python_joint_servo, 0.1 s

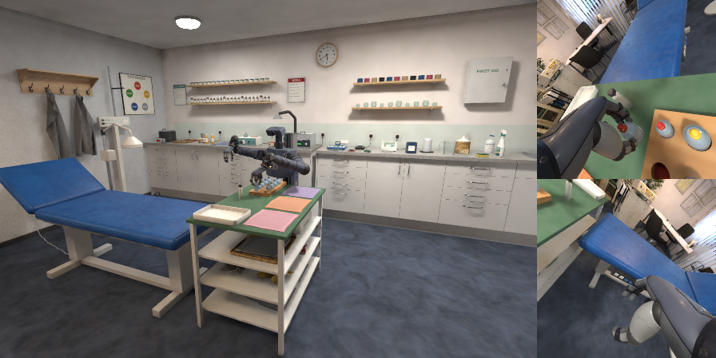R joints 109 74 -73 124 92 -86 37, 437 -273 173, 0 0 -100, 97 26 0, 57, tips 15 11 124, 24 83 125, 6 83 125, -10 40 66, -21 39 60. L joints 84 59 -63 83 83 -75 1, 622 357 100, 1 0 -100, -93 36 0, 25, tips 15 -27 124, 24 -68 125, 6 -66 126, -10 -42 56, -22 -41 51. Torso joints 448. Base. Camera 1876 1905 625, -64 -73 -24, -75 67 -1
right.servo_j([1.895, 1.288, -1.274, 2.166, 1.603, -1.506, 0.651])
right.gripper.move(0.057)
right.move_thumb(0.015, 0.011, 0.124)
right.move_index(0.024, 0.083, 0.125)
right.move_middle(0.006, 0.083, 0.125)
right.move_ring(-0.010, 0.040, 0.066)
right.move_little(-0.021, 0.039, 0.060)
left.servo_j([1.474, 1.033, -1.094, 1.453, 1.453, -1.305, 0.018])
left.gripper.move(0.025)
left.move_thumb(0.015, -0.027, 0.124)
left.move_index(0.024, -0.068, 0.125)
left.move_middle(0.006, -0.066, 0.126)
left.move_ring(-0.010, -0.042, 0.056)
left.move_little(-0.022, -0.041, 0.051)
torso.move(0.448)
base.move(0.000, 0.000, 0.000)

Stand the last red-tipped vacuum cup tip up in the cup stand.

left.servo_j([1.437, 1.144, -1.063, 1.563, 1.507, -1.308, 0.010])
left.gripper.move(0.010)
left.move_thumb(0.016, -0.041, 0.121)
left.move_index(0.023, -0.061, 0.123)
left.move_middle(0.006, -0.059, 0.123)
left.move_ring(-0.011, -0.042, 0.056)
left.move_little(-0.021, -0.041, 0.051)
